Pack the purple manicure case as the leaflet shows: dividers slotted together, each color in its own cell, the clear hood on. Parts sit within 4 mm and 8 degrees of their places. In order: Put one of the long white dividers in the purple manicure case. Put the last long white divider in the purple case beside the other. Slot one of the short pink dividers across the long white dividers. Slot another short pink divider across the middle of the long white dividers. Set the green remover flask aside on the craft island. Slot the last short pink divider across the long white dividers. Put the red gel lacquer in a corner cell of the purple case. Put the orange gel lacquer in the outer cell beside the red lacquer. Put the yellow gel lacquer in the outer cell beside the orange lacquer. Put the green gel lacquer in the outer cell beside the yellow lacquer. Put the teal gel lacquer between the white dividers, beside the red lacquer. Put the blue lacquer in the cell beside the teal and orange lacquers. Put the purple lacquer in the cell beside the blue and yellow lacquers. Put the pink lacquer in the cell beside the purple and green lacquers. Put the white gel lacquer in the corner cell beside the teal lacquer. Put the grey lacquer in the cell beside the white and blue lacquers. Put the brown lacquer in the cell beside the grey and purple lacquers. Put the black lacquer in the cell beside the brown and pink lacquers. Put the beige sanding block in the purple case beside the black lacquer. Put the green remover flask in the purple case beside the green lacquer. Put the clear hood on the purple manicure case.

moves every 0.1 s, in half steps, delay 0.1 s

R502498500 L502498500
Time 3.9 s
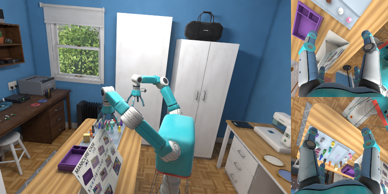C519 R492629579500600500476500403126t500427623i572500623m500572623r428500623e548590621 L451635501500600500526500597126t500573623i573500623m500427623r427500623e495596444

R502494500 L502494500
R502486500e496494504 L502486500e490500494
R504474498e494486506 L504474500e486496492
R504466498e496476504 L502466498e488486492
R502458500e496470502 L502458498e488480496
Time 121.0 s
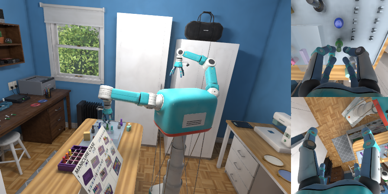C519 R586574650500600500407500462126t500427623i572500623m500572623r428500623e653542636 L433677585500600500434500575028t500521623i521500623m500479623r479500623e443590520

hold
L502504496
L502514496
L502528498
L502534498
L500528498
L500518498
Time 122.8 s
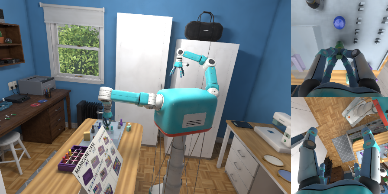C519 R586574650500600500407500462126t500427623i572500623m500572623r428500623e653542636 L433685584500600500434500575013t500513624i514500624m500486624r487500625e443594522

Lt500491494i486500491m500513492r514500491
Lt500488493i482500490m500517490r517500489
L500492498t500489494i483500491m500516491r517500490
L500480498i484500491r516500491
L498458494
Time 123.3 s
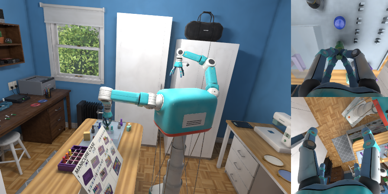C519 R586574650500600500407500462126t500427623i572500623m500572623r428500623e653542636 L433684584500600500434500575010t500512622i512500623m500488623r489500623e443594522

L494436486
L487426468
L479430444
L468442427
L462460415
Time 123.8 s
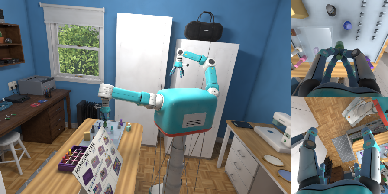C519 R586574650500600500407500462126t500427623i572500623m500572623r428500623e653542636 L429668575500600500434500575010t500512622i512500623m500488623r489500623e445585513

L460476407
L458486403
L456492401
L456496397
L456496397
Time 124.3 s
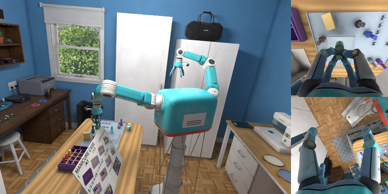C519 R586574650500600500407500462126t500427623i572500623m500572623r428500623e653542636 L416664547500600500434500575010t500512622i512500623m500488623r489500623e454574496

L456496399
L456498401
L456498401e512498482
L456498399
L458498401
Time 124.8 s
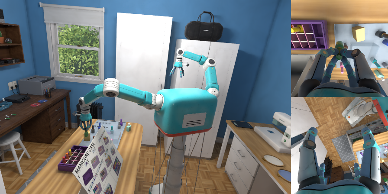C519 R586574650500600500407500462126t500427623i572500623m500572623r428500623e653542636 L405664522500600500434500575010t500512622i512500623m500488623r489500623e458572491

L460502405
L460508409
L464518419
L471528433
L481530456
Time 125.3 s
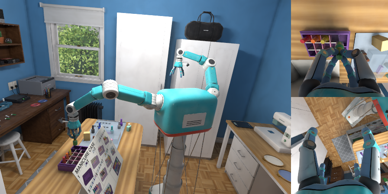C519 R586574650500600500407500462126t500427623i572500623m500572623r428500623e653542636 L394667498500600500434500575010t500512622i512500623m500488623r489500623e456575492

L492526480
L498516494
L500506498
hold
hold
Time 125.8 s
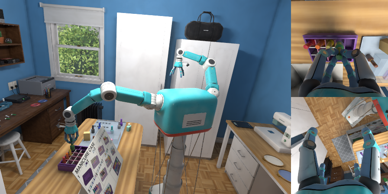C519 R586574650500600500407500462126t500427623i572500623m500572623r428500623e653542636 L392673494500600500434500575010t500512622i512500623m500488623r489500623e453579495

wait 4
L502498500500500498500
hold
hold
L500498500
hold
hold
L500504500
L500512502498500502500
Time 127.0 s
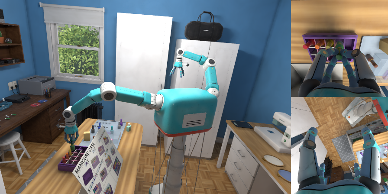C519 R586574650500600500407500462126t500427623i572500623m500572623r428500623e653542636 L392673494501600500434501575010t500512622i512500623m500488623r489500623e452580496

L500520502
L500524500
L500532498
L500538500
L500532500i484501491m501516491r515501492
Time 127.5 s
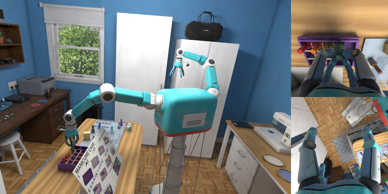C519 R586574650500600500407500462126t500427623i572500623m500572623r428500623e653542636 L392682495500600499434501575010t500512622i512500623m500488623r489500623e450584499

L500522498
L500510498
hold
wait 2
Lt500495497i492501496m500508496r508501496
L502496500t500501500i499500500m500501500r501500500
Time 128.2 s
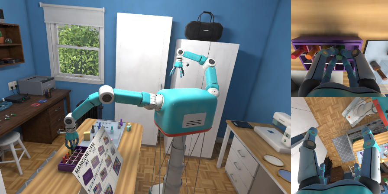C519 R586574650500600500407500462126t500427623i572500623m500572623r428500623e653542636 L392685495500600499434501575010t500512622i512500623m500488623r488500623e448586501

Lt500502500i501500500m500499500r499500500
L500492500t500502500i503500500m500497500r497500500
L500484500t500503499i504500499m500496499r496500499
L502474500t500506500i506500500m500494500r493500500
L506464508i505500500r494500500
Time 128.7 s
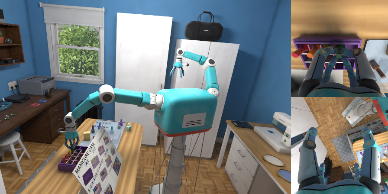C519 R586574650500600500407500462126t500427623i572500623m500572623r428500623e653542636 L392683495500600499434501575018t500516622i516500623m500484623r485500623e449585500

L514458518
L529464539m500498500
L541472561
L550480575
L554488581
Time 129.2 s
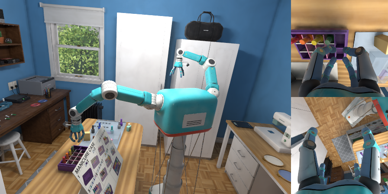C519 R586574650500600500407500462126t500427623i572500623m500572623r428500623e653542636 L399674505499600499434501575027t500520623i520500623m500480623r480500623e455576494

L554494583
L554496585
L556498587
L558500587
L558500587
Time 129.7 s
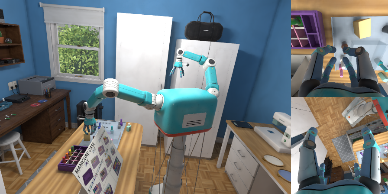C519 R586574650500600500407500462126t500427623i572500623m500572623r428500623e653542636 L416673531500600499434501575027t500520623i520500623m500479623r480500623e456573493

L556498587502500500500
L556498587
L558498585
L556500585
L554500583
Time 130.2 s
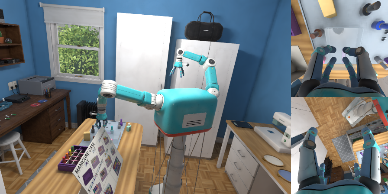C519 R586574650500600500407500462126t500427623i572500623m500572623r428500623e653542635 L430673552500600500434500576027t500520623i520500623m500479623r480500623e453576497

L554502581
L550504577
L543506565e479524546
L533508549502500500500
L521510530
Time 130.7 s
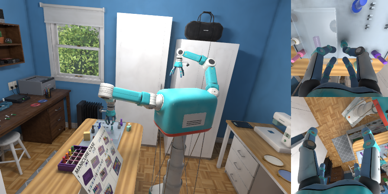C519 R586574650500600500407500462126t500427623i572500623m500572623r428500623e653542636 L444675574500600500434500576027t500520623i520500623m500479623r480500623e446584511

L510512512
L502506502
hold
hold
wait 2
L502506498
